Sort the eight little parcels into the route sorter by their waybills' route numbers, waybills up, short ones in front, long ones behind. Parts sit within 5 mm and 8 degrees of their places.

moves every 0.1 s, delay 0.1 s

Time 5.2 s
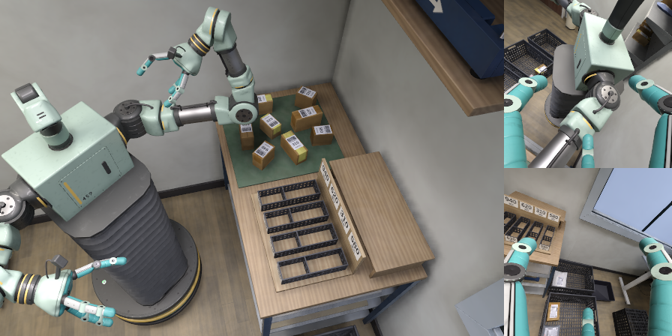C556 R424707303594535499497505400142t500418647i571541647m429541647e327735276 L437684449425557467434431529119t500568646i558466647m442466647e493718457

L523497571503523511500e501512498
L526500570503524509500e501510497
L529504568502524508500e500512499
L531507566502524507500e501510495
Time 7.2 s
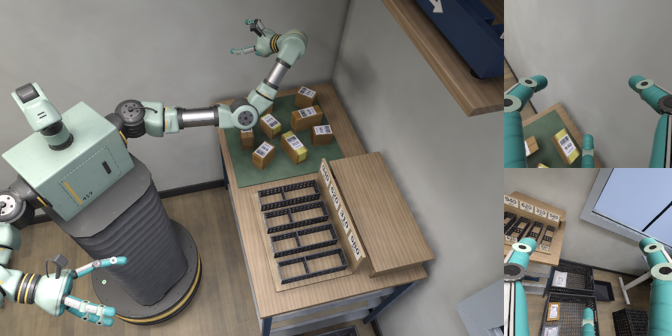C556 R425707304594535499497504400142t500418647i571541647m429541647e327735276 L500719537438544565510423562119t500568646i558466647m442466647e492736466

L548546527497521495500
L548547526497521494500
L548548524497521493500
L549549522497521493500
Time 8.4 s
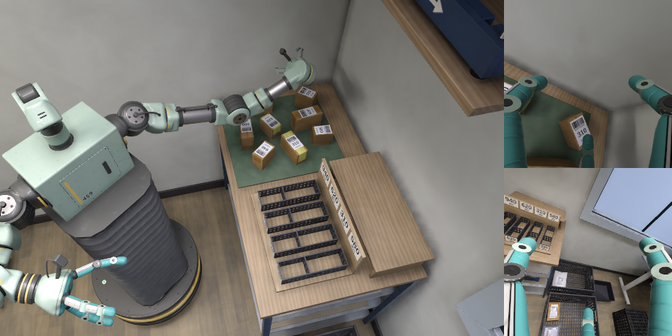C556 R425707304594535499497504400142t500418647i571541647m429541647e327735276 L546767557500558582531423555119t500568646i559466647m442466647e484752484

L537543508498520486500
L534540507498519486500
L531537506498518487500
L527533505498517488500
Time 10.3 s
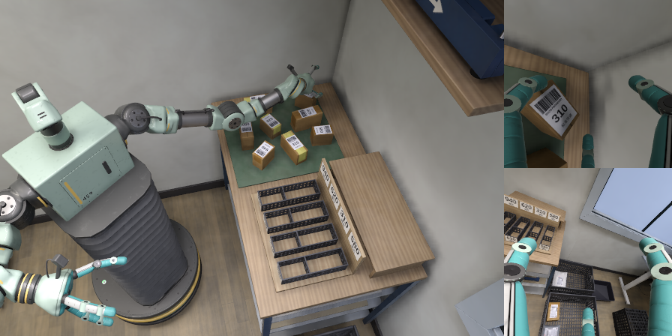C556 R425707304594535499497504400142t500418647i571541647m429541647e327735276 L566790561544556570530417547119t500568646i559466647m442466647e478763486

hold
L496499501
L495501502500499500500t500497500i498501500m502501500
L494505503t500495501i495503501m505503501
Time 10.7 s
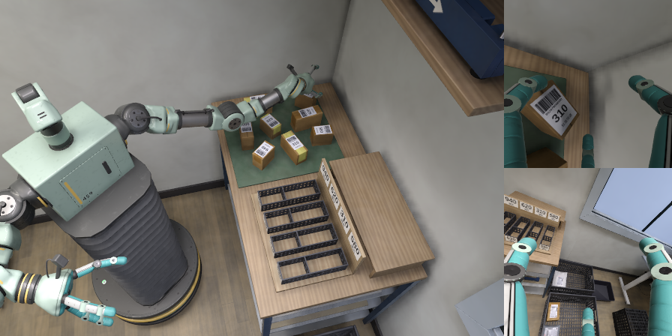C556 R425707304594535499497504400142t500418647i571541647m429541647e327735276 L566790561544556570530417547118t500567646i558466647m442466647e478763486

L494510503t500498500i498501500m502501500
L496515502t500496501i494503501m505503501
L497520501t500500499i500500499m500500499
L498520500t500498500i496502500m504502500
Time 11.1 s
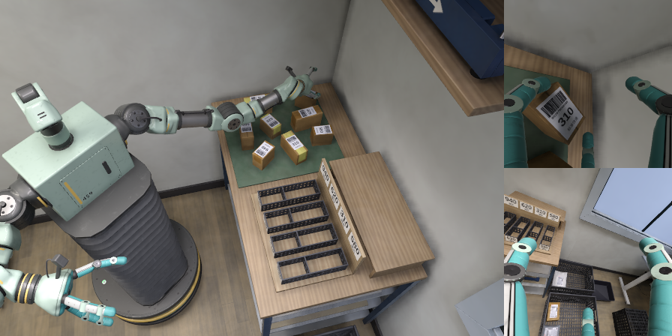C556 R425707304594535499497504400142t500418647i571541647m429541647e327735276 L565794562543556571529417548108t500563647i553469647m446469647e477764487

L498518499i499501499m501501499
L498512499t500499500i499501500m501501500
L498508499t500491500i489507500m511507500
L498505500t500480499i476514498m524514498
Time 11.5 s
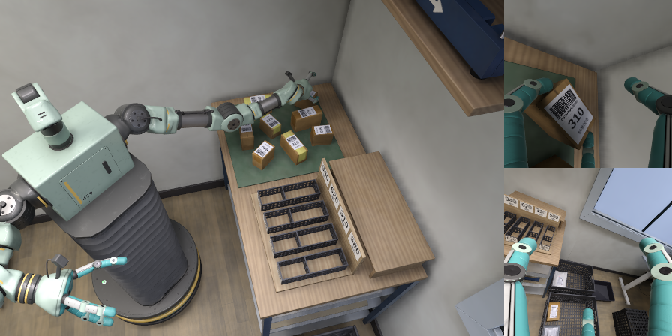C556 R425707304594535499497504400142t500418647i571541647m429541647e327735276 L565799562543556571529417547102t500560647i551471647m450471647e477765487

L498503500t500471496i463521492m536521492
Lt500475496i460519490m539519490
Lt500488498i463513492m536513492
Lt500520503i498491500m502491500
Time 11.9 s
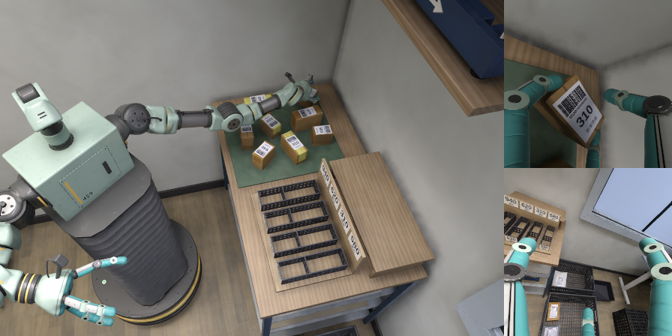C556 R425707304594535499497504400142t500418647i571541647m429541647e327735276 L565801562543556571529417548072t500530643i549485646m451485646e477764487

Li498488500m502488500
Li497488500m503488500
Li495491500m506491500
Li494493500
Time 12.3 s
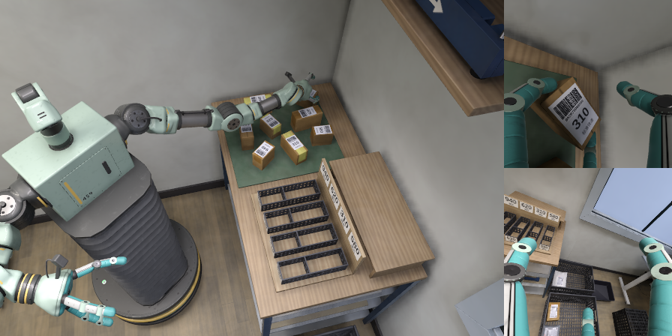C556 R424707303594535499497504400142t500418647i571541647m429541647e327735276 L565800562543556571529417547095t500552647i550473646m449473646e477764487

Lm508495500
Li493497500m509496500
L498498499i492498500m509497500
L498493499m510498500
L498482498499502500500i491499500m511499500
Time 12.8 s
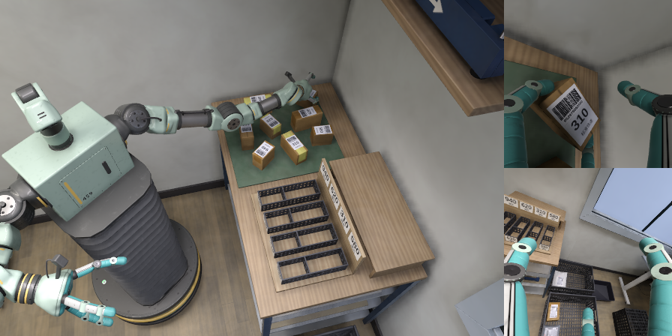C556 R425707304594535499497504400142t500418647i571541647m429541647e327735276 L565800562543556571529417548097t500553647i550470646m450470646e477764487

L497469498500504500500i490501500e497506501
L496452494500509500500i489503500m512502500e493511501
L494440488500514500500i488504500m512504500e491512503
L493435478500518500500i487505500m513505500e491513503
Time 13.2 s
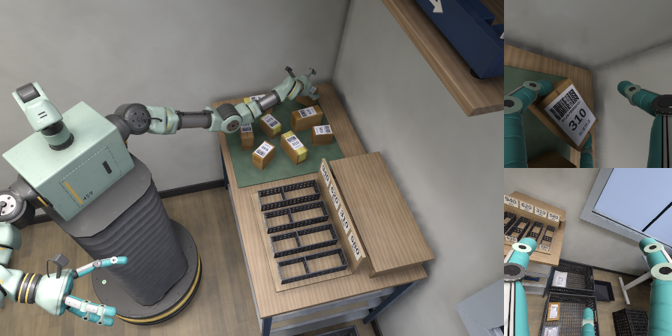C556 R425707304594535499497504400142t500418647i571541647m429541647e327735276 L564789560548556567533417546098t500553647i550468646m451468646e475767487

L491435469500521501500i487506500m513506500e490512504
L489441459500522501500i486507500m514507500e490512505
L488447450500523501500i485507500e490512505
L487454443500523500500i484506500m515506500e490512505
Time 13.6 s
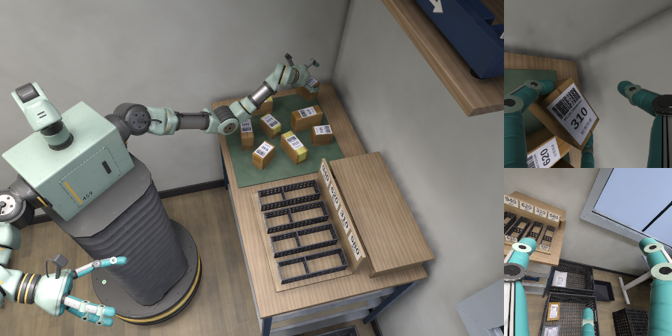C556 R425707304594535499497504400142t500418647i571541647m429541647e327735276 L562770549561557555543418537095t500553647i550472647m451472647e472772489

L486460439500523500500i484506499e492511502
L485466436500523500500i483505499m516505499e496510494
L485471434500523501500i482505499m517505499e501509484
L485475432500523501500e505508479
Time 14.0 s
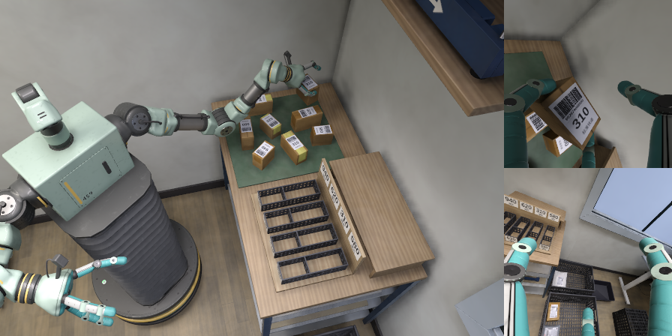C556 R425707304594535499497504400142t500418647i571541647m429541647e327735276 L559760529573557539551418525094t500553647i550473647m451473647e469775488

L485477431500522501500i481505499m518505499e507506477
L485479431500522501500i481504498m519505498e506505481
L485479431500522501500i480504498e507502482
L485480432499523501500m520505498e505500488
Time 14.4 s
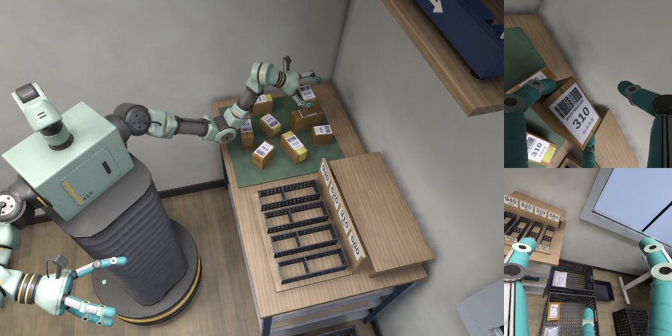C556 R425707303594535499497504400142t500418647i571541647m429541647e327735276 L555753507579557521556418512094t500553647i549474647m451474647e471777482

L485481431499523501500i479504498e507498486
L485481431499523500500m521504498e507496488
L485483431499522500500i478504498m522504498
L486483431500522500500
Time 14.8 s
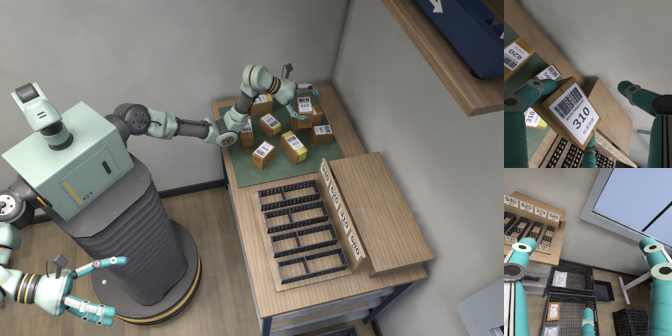C556 R425707304594535499497504400142t500418647i571541647m429541647e327735276 L551748485582558501558418498094t500553647i549473647m451474647e473777478

L486485431500522501500i477504498m523504498
L485486430500523501500i477504497m523504497
L485487430499523501500i476504497m524503497
L485489430499523501500m525503497
